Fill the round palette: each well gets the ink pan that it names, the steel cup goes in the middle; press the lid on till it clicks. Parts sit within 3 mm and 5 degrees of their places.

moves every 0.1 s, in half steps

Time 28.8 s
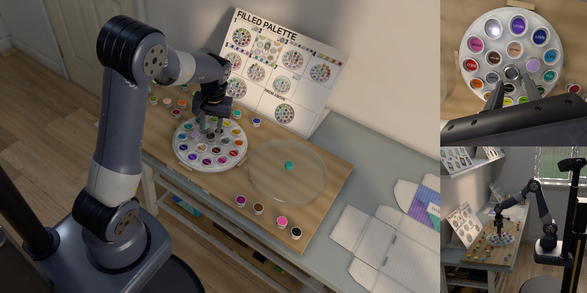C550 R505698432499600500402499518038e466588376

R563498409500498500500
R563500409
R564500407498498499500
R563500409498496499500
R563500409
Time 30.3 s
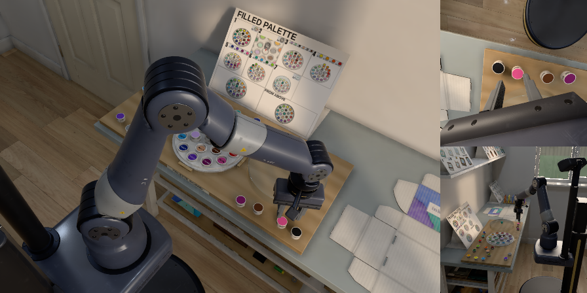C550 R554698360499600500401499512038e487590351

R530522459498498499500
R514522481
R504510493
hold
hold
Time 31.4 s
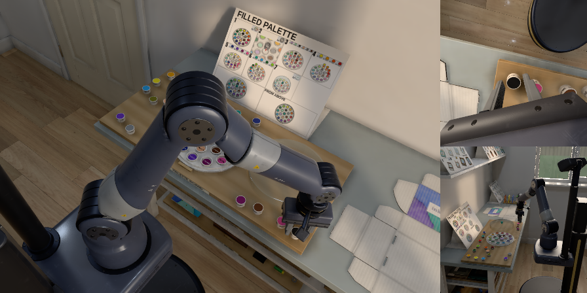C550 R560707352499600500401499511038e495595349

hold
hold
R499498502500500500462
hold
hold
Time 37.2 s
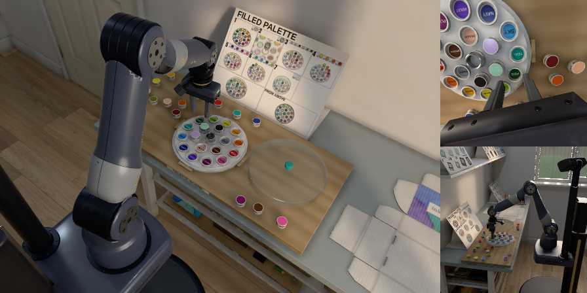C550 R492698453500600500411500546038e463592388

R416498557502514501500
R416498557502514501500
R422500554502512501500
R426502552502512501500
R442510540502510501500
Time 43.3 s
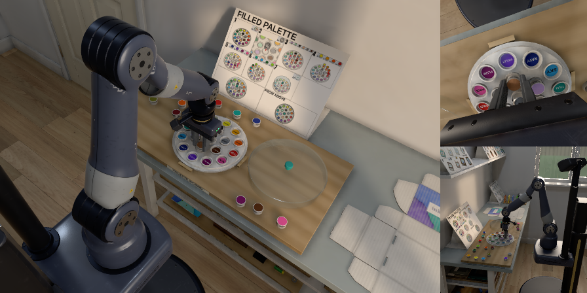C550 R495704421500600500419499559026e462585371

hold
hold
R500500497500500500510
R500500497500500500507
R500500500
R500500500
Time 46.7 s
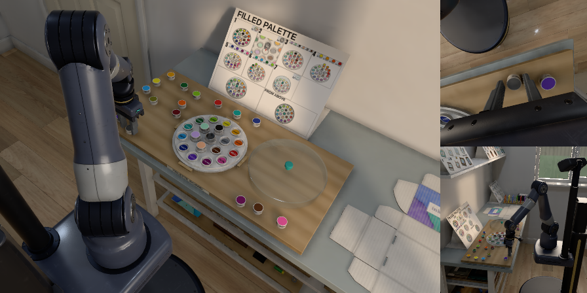C550 R438707440500600499419500559038e443587382

hold
hold
R501498498500500500462
hold
hold
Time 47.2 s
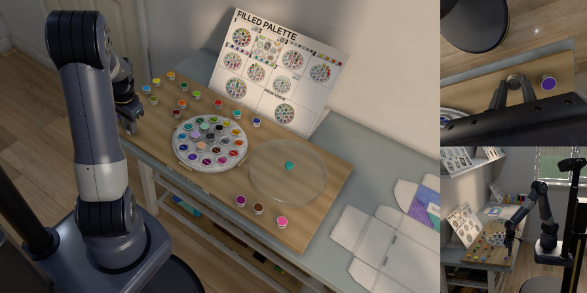C550 R438708440500600499419500559027e443587382

hold
hold
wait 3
R500484500
R501466498
R511446496
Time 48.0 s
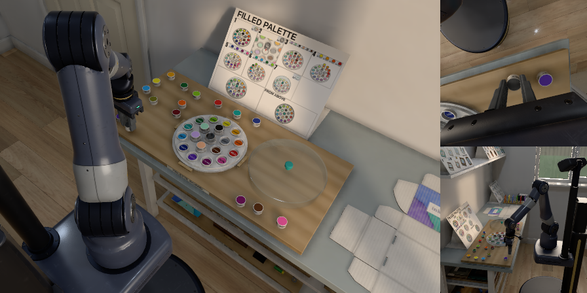C550 R438703440500600500419500559026e443586379

R526436494
R558454491
R587480488500500500500
R600494485
R601498484
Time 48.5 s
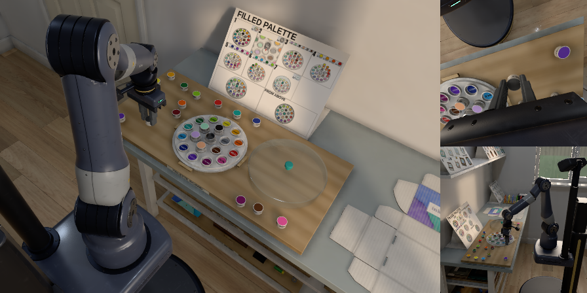C550 R458694437499600500419499559026e448583371

R602500485501498498500
R602500485
R601500487
R601500487
R602502485
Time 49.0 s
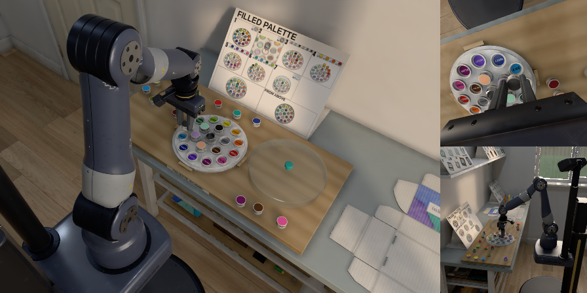C550 R486694433499600501419499559026e456584372

R601500487
R601500487
R597504486
R584516488
R563530491
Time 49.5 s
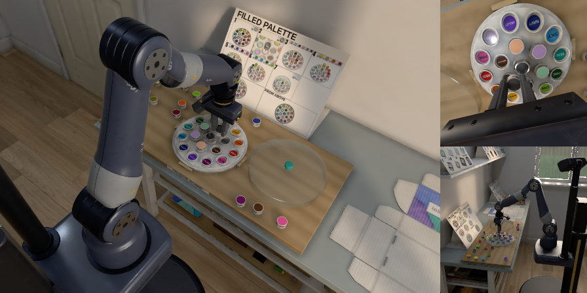C550 R511697430499600500419499559026e468588375

R535532496
R514526499
R503516500
hold
hold
hold
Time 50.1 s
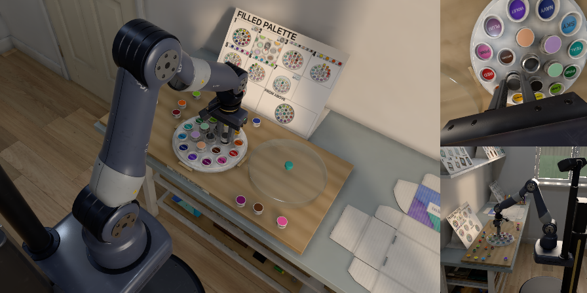C550 R514702430500600500419500559026e472590379

hold
hold
hold
R498498499
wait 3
R500504497
R501508496
R503510497
R501512498
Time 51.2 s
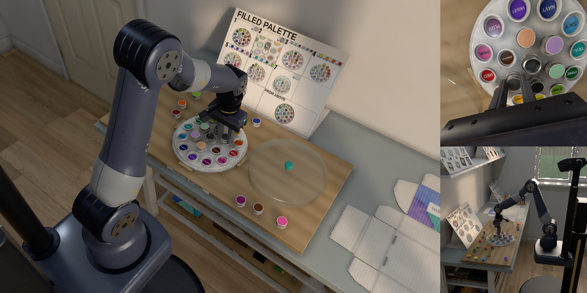C550 R514703430500600500419500559026e472590379

R498508499
R498502499
hold
hold
R500502497500500500510
R500502497500500500507
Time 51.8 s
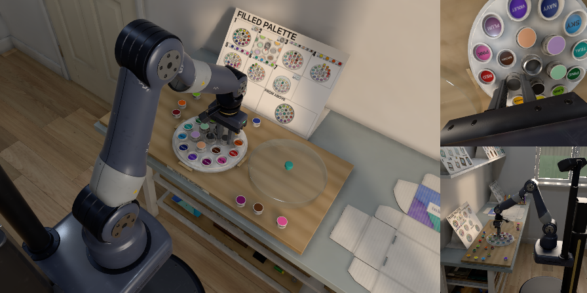C550 R514704429500600500419500558031e473591380

hold
R500498500
R500490497
R501476496
R508468478500500500505
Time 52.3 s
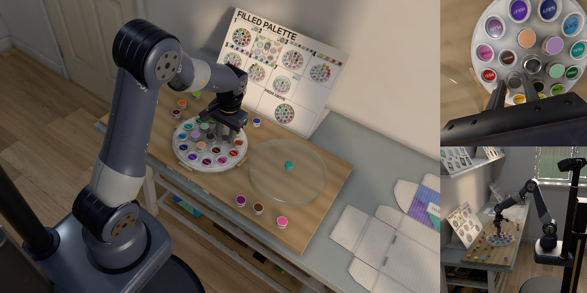C550 R514702429500600500419500559033e472590378

R516470453
R524480429
R531490415
R533498410
R534500408
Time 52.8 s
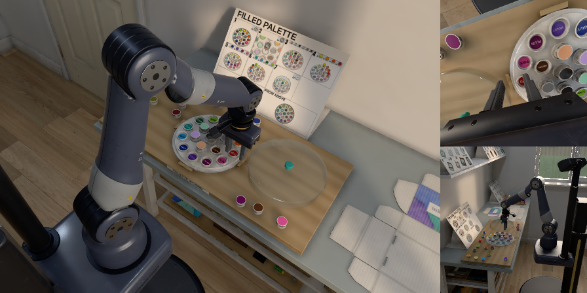C550 R522698408499600501419499559038e470586368

R534500408
R533498410
R534500408
R534500408
R532500411
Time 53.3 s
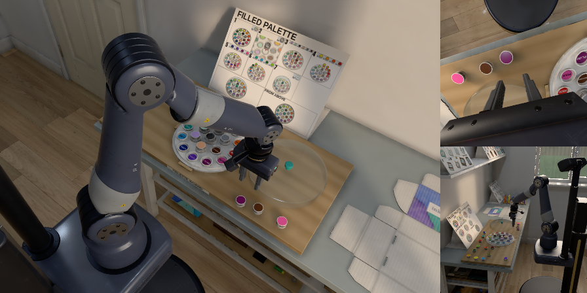C550 R531698383499600501419499559038e471585358

R529504417
R525512434
R515520461
R508520481
hold
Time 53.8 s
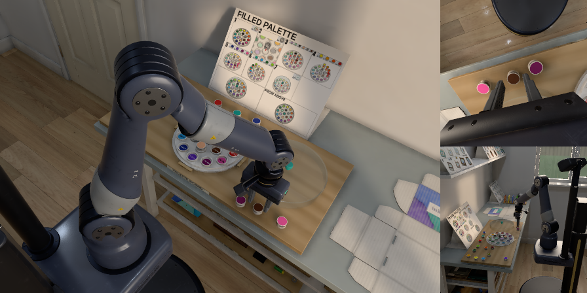C550 R536702370499600500419499558038e475586354

hold
hold
R500500500
hold
hold
R500500500
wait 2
R499516502
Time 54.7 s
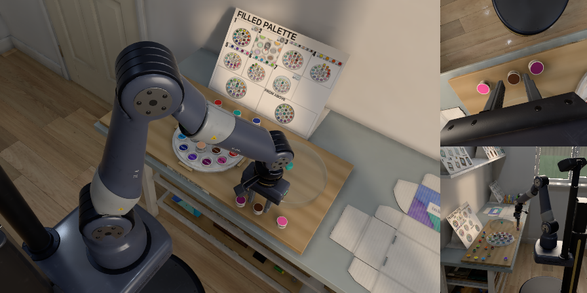C550 R536702370500600500419500558038e476586355

R499532502
R500530500
R498516499
R498506499
hold
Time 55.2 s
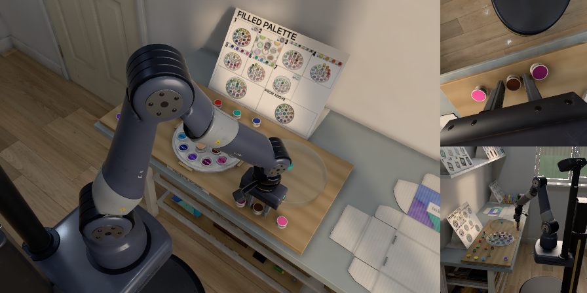C550 R536708370500600500419500558038e480587356

hold
R500500500500500500462
hold
hold
hold
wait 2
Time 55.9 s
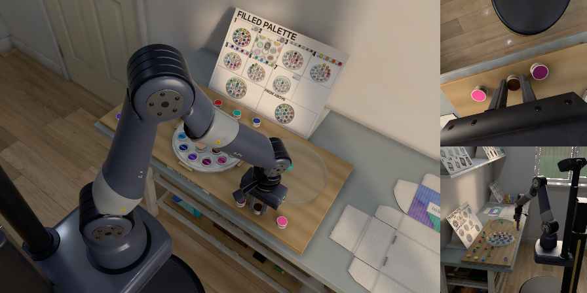C550 R536708370500600500419500558026e480587356

R500482500
R499462502
R491444511
R483436525
R467452554
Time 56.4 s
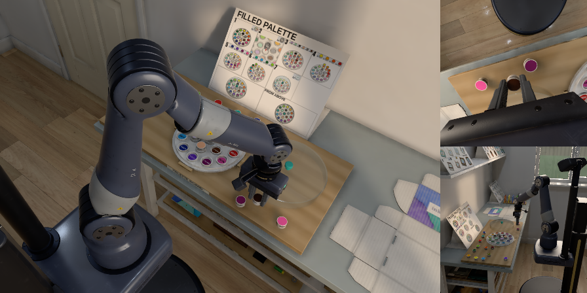C550 R534697373500600500419500559026e472584355

R453480579
R447496589500500500500
R446500593
R445500592
R446500591
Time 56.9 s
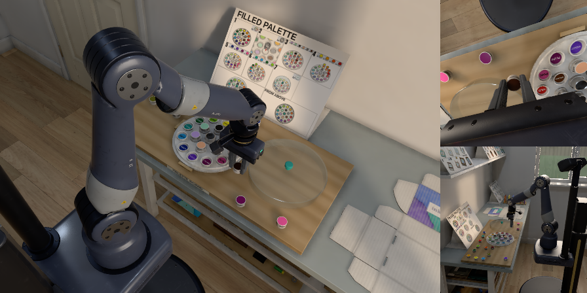C550 R522694394500600499419501559026e465583360

R447500589
R448504588
R455516577
R466530558502502501500
R481534534
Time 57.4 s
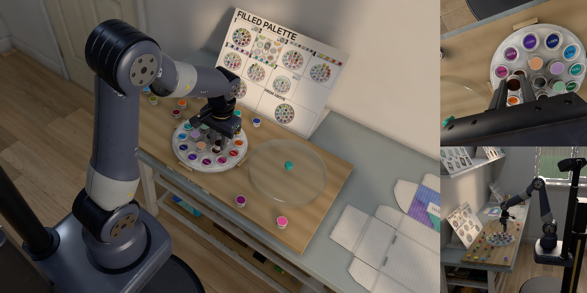C550 R509697417500600499419501559026e465585369

R493530515
R497516503
R500504500
hold
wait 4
R500498497
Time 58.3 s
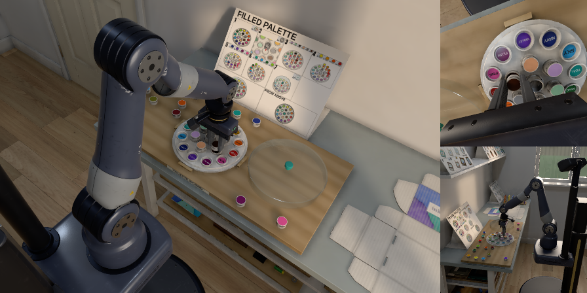C550 R507702420500600500419500559026e466586372

hold
hold
hold
R501504498
R501510498
R501514498
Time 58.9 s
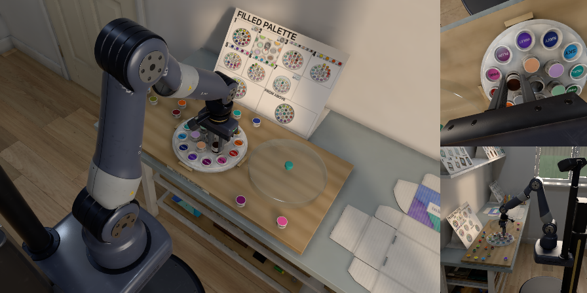C550 R507702420500600500419500559026e467586372

R501514498
R500508497
hold
hold
hold
R500500500500500500510
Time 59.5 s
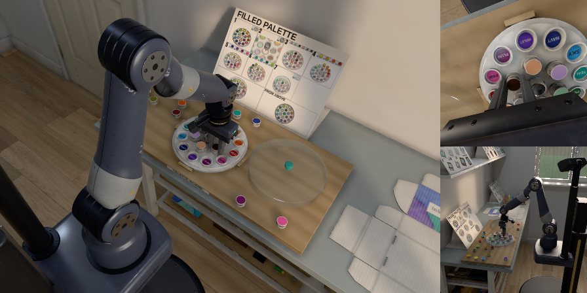C550 R507705420500600500419500559026e468587373

R500500500500500500507
hold
hold
R499490502
R496474505
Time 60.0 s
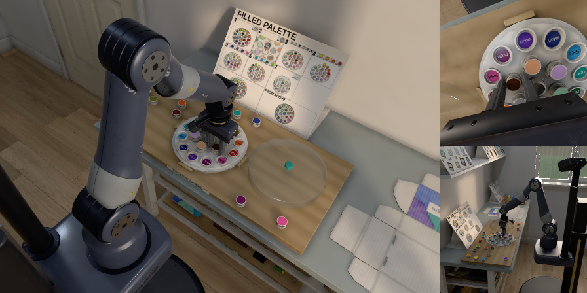C550 R507704420500600500419500559033e467587373

R484466518500500500505
R468472544
R453480567
R441490581
R438498587
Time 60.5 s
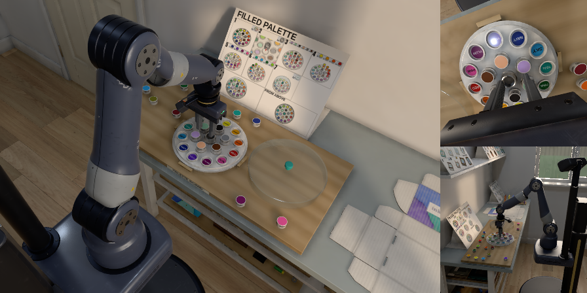C550 R497698434500600500419501559038e463587377

R437502588
R436500590
R437500588
R437500588502498501500
R437498588
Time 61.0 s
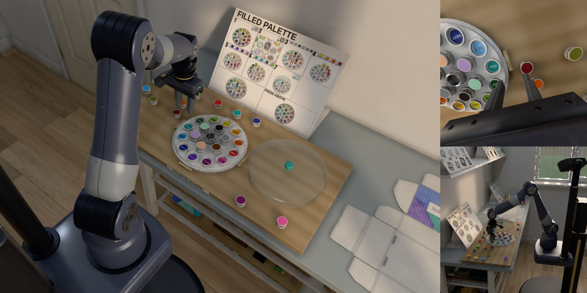C550 R482698457500600499419501559038e459593391

R438498587
R437500588
R437500588
R438498587
R440498585
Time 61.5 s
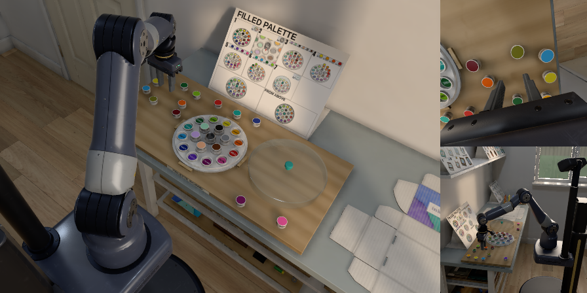C550 R462698484500600499419501559038e453604408

R442502580
R455510562
R472520539
R487520518
hold
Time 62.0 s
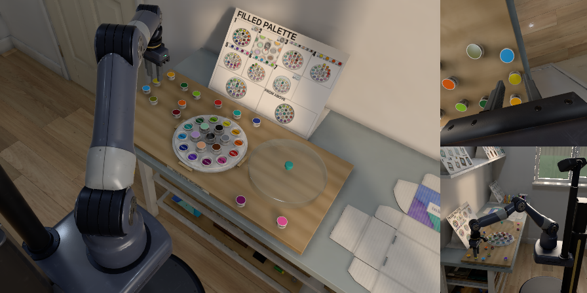C550 R452702499500600500419500559038e448615419

hold
hold
hold
hold
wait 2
R503514500
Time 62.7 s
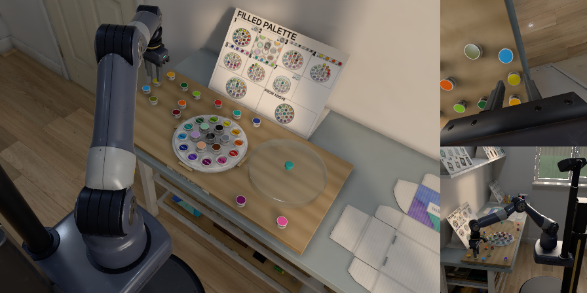C550 R452702499500600500419500559038e448615419

R504530501
R503528500
R500516497
R500508497
hold
